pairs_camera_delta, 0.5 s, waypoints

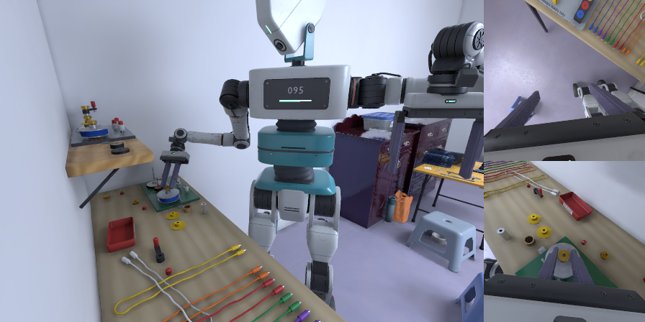R -339 112 1059, -15 91 -38, -97 -5 25, 32. L 418 20 524, 3 95 32, -96 -6 27, 128. Base. Camera 515, -3 -95 -32

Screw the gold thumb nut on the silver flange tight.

R: position x=+0 y=-4 z=-1 rotation rx=+1.9 ry=-0.6 rz=-0.6 grip=+9 | L: position x=+0 y=+0 z=+0 | base forward=+0 left=+0 turn_left=+0.0
